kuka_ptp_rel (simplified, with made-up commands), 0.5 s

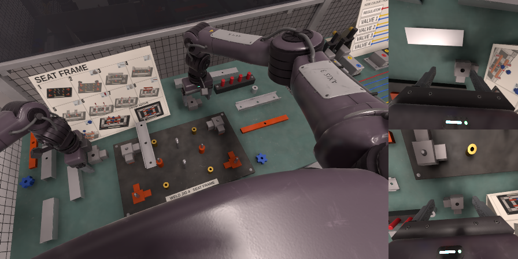R joints 77 23 -98 51 -72 -1 119, 598 -208 70, -1 0 -100, 0 100 0, 93. L joints 64 46 -86 82 -72 -16 34, 491 258 43, 0 0 -100, 100 1 0, 84. Torso joints 883. Base. Head -20 60. Camera 123 -22 707, 46 -17 -87, -34 -94 0

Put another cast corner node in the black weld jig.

R: PTP_REL {A1 0.08, A2 0.95, A3 0.29, A4 1.82, A5 -0.07, A6 -0.59, A7 0.75}
L: PTP_REL {A1 -0.09, A2 0.64, A3 0.09, A4 1.17, A5 0.00, A6 -0.29, A7 0.47}
SET_base({forward 42.6, left 0.0, turn_left -0.03})
